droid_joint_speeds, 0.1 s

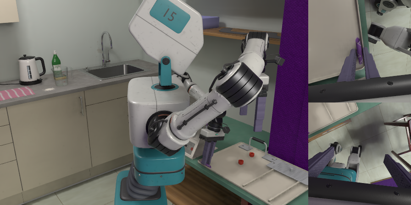R joints 144 36 -105 105 -44 98 -115, 342 -147 406, 0 0 -100, 0 -100 0, 128. L joints 79 65 -104 124 -92 72 0, 289 234 23, -22 -14 -97, -81 -52 26, 18. Torso joints 377. Base. Camera -27 -1095 821, 5 94 -34, 100 -6 -2

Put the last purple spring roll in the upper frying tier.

[0.00, 0.00, 0.00, 0.00, 0.00, 0.00, 0.00, 0.00, -0.01, -0.01, 0.00, -0.01, 0.01, 0.00, 0.00, 0.89, 0.000, 0.000, 0.000, 0.00]
